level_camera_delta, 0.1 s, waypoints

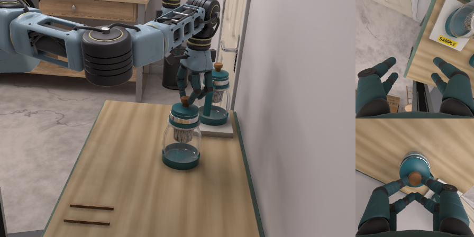R 71 420 950, -1 100 0, -50 0 87, 17, tips 17 -16 129, 19 18 131, -19 4 126, -19 -5 126. L -2 400 1309, 0 100 0, 32 0 -95, 72, tips 19 44 131, 19 -44 131, -19 -44 131, -19 44 131. Base. Camera 1474, 3 46 89, 100 -7 0

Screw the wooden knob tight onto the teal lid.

R505505491499553499485t501537476i500449454m500463465r500536466 L500501500500501500499i500500500m500500500r500500500 B500500500
